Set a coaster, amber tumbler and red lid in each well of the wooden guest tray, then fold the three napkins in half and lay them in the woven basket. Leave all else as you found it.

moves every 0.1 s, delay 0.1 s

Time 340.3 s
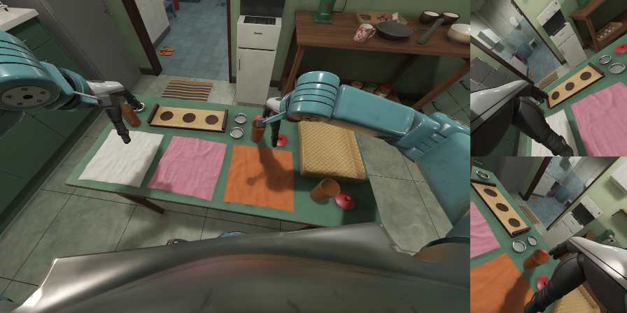C560 R526597331500600500490500600096t515488623i521606624m504606625e599566294 L431579322500600500510500400096t515512623i521394624m504394625e375558261

hold
B501503499
B502511495
B505522491
B507532486
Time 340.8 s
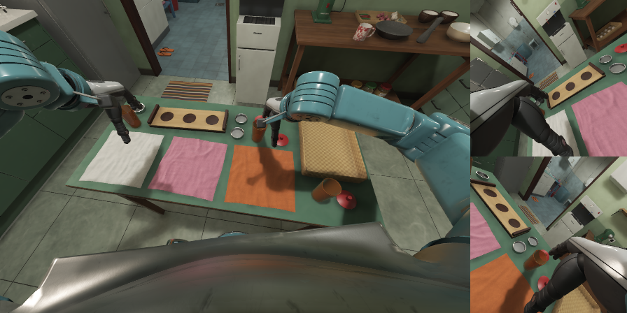C560 R526597331500600500490500600096t515488623i521606624m504606625e598566294 L430579322500600500510500400096t515512623i521394624m504394625e374558261

B509541482
B511549479
B513556477
B515560475
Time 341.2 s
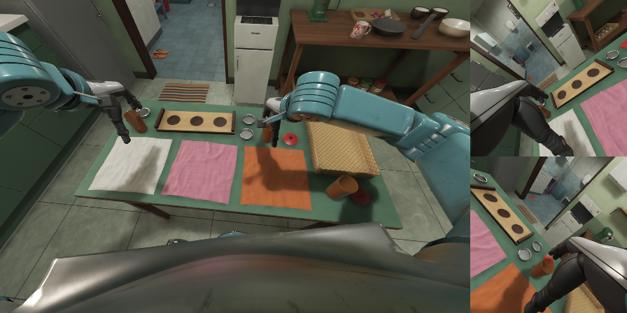C560 R524591328500600500491500600096t515488623i521606624m504606625e599560292 L429573319500600500509500400096t515512623i521394624m504394625e375552258

B515562473
B515563473
B515562473
B514559474
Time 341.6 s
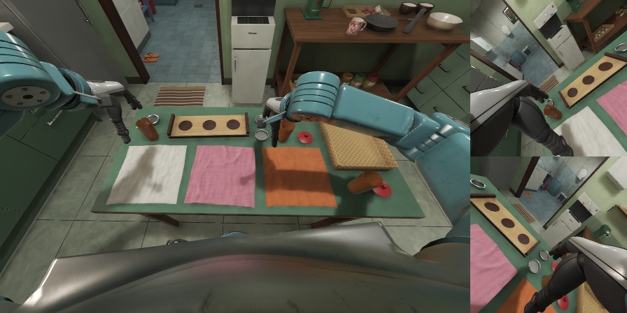C559 R528592336500600500491500600096t515488623i521606624m504606625e603561300 L432574327500600500509500400096t515512623i521394624m504394625e379553266

B513555476
B512549479
B510541483
B507532487
